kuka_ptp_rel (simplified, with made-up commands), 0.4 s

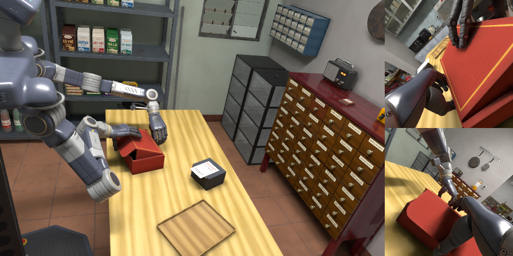R joints 32 37 -106 112 -25 -82 76, 436 10 927, 43 6 -90, 89 12 43, 96, tips 16 -16 121, 21 106 124, 4 106 125, -12 107 122, -28 104 102. L joints 13 66 -73 31 111 -72 -94, 597 36 874, 3 -17 -98, 12 98 -17, 30, tips 15 -25 124, 21 -69 125, 4 -69 125, -13 -69 122, -27 -72 109. Torso joints 621. Base. Camera 23 -1070 1727, 50 70 -51, 85 -50 15

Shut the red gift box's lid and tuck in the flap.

R: PTP_REL {A1 -5.37, A2 3.13, A3 13.34, A4 -2.43, A5 14.88, A6 -0.37, A7 -8.07}
R: GRIP(88.4)
R: SET_thumb({thumb_x 0.1, thumb_y 3.8, thumb_z 1.3})
L: GRIP(29.8)
